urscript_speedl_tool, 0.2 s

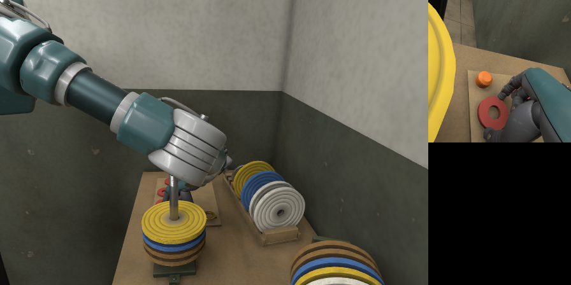R -93 504 698, -3 100 -5, -91 0 42, 31, tips 15 15 124, 15 78 125, 6 44 65, -10 41 59, -21 41 53. Base. Camera 527, 1 36 93, 100 -4 0

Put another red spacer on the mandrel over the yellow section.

speedl(in_tool([0.007, 0.003, -0.067, 0.00, 0.00, 0.00]), a=5)
rq_move(213)
set_thumb([0.000, 0.000, 0.000])
set_index([0.000, 0.000, 0.000])
set_middle([0.000, 0.000, 0.000])
set_ring([-0.005, 0.004, -0.005])
set_little([-0.002, 0.005, -0.004])
set_base([0.000, 0.000, 0.00])
